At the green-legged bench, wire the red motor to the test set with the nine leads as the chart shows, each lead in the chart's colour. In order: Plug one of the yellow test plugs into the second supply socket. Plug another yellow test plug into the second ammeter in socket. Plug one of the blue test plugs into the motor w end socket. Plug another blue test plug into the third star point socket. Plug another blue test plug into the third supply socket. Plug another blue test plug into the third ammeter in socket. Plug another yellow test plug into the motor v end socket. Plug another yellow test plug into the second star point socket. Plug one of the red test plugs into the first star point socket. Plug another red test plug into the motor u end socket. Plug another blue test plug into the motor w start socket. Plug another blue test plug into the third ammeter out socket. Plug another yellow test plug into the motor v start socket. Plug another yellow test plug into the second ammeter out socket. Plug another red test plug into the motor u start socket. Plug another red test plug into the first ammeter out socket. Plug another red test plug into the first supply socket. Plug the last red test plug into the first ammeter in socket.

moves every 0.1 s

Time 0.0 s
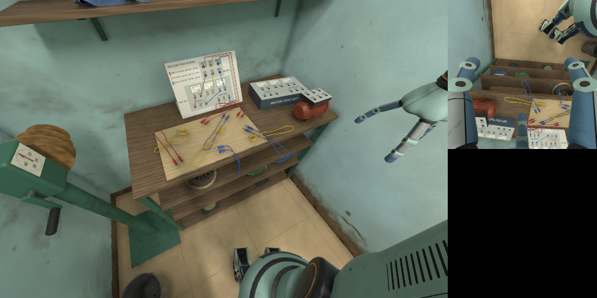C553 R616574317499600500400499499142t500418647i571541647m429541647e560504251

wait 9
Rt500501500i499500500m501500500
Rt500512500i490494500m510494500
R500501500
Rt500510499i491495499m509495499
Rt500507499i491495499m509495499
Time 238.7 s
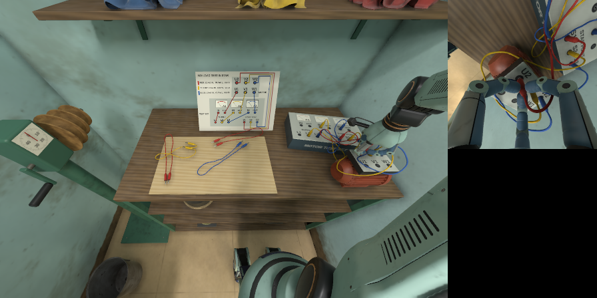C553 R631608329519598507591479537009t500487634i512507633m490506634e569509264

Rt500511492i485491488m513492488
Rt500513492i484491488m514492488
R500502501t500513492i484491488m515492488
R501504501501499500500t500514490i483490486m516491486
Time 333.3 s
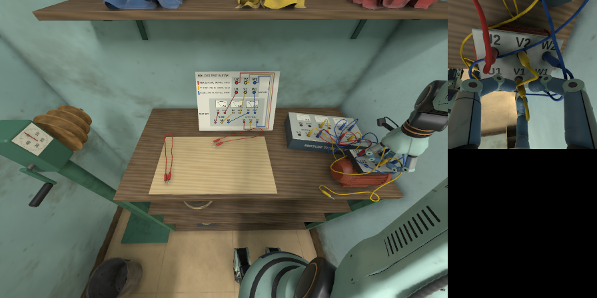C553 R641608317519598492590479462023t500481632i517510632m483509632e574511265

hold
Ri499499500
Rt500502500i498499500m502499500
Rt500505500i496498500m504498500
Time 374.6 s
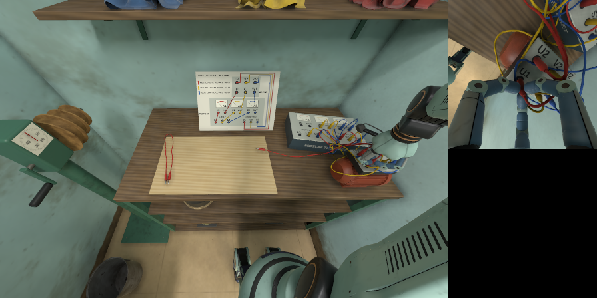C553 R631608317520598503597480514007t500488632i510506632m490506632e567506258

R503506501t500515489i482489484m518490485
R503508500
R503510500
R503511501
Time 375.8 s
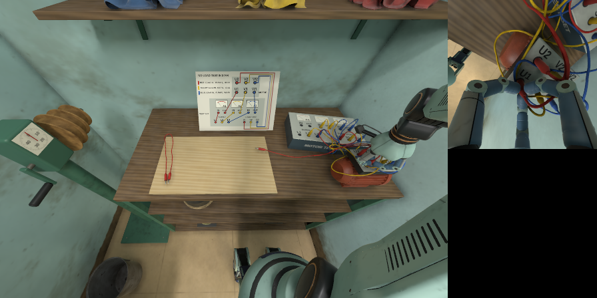C553 R631610317520598503597480514007t500488632i510506631m491506631e568507259

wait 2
R503503501500500499500t500515490m517490485
Rt500511493i486492489m513492489
Rt500503497i496498496m503498496
R503501501t500496500i504502500m495503500
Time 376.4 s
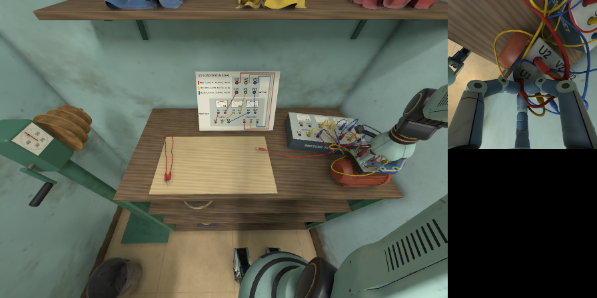C553 R631610317520598503597480514008t500487632i510506632m490505631e568507259

R499496500t500495501i505503501m494504501
R494488501t500495501i505504501m494504502
R484480503500501502500t500497501i504503502
R475478506501502505500i503502502m499501501
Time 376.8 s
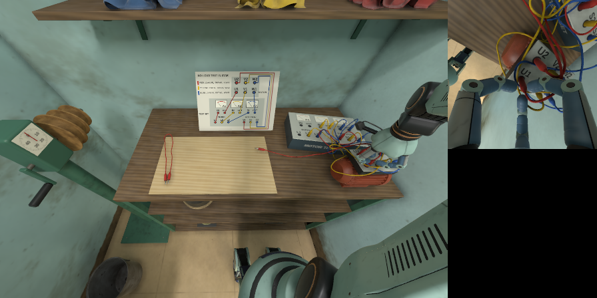C553 R628605318519598503597481513020t500482632i515509632m484509632e565506257

R463487514502504508500t500501500i501500500
R454499522503506511500t500501500i499499500
R452510527503507514500m501499500
R453519529503507516500
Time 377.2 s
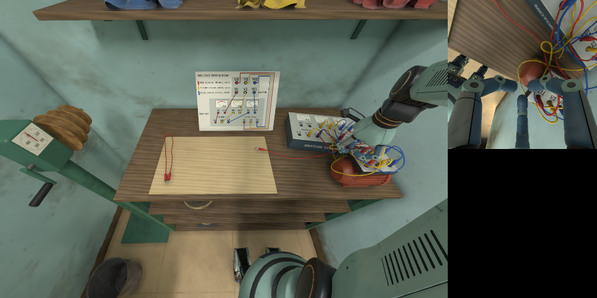C553 R609603326505600505600495505020t500482633i516509633m484509633e562505257

R454523530503508517500
R454524529503508518500
R455524528502508518500
R454526529502509518500
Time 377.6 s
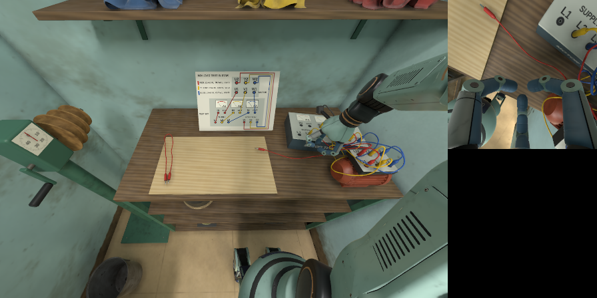C553 R588613339481598509598520493019t500483633i515509633m485509633e565509266

R455525529501508518500
R454526529501508518500
R455528528501507517500
R458530526501506515500
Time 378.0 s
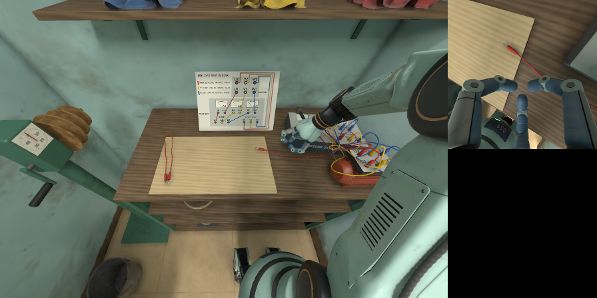C553 R567624351459590513589543482019t500483633i515509633m485508633e567516279

R465532522500505513500
R473532516500504510500
R484527509501503506500
R492521504501502503500
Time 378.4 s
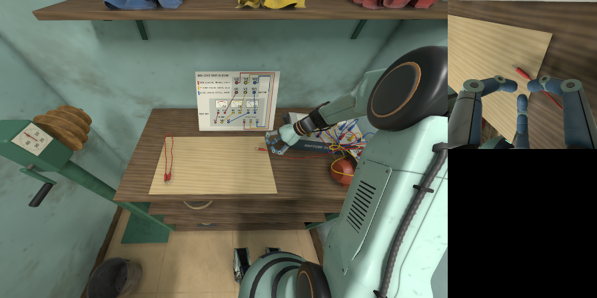C553 R555637359447584515580555477019t500483633i515509633m485508633e568524289

R496513501
hold
hold
hold
R499501501
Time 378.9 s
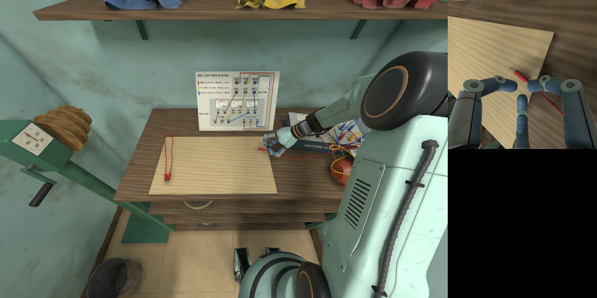C553 R554640359447583516580556477019t500483633i515509633m485508633e568525291

R498502501500499501500
R496503501
R495503501500499500500
R495503501500499500500
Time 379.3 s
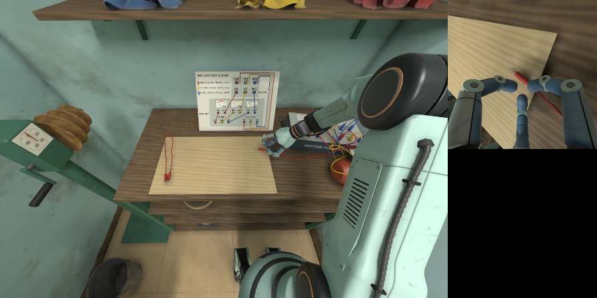C553 R552641360446583515580556478019t500483633i515509633m485508633e568526292

R496504502500499500500
R496504502500499500500
R496503501500499501500
R496503501500499501500
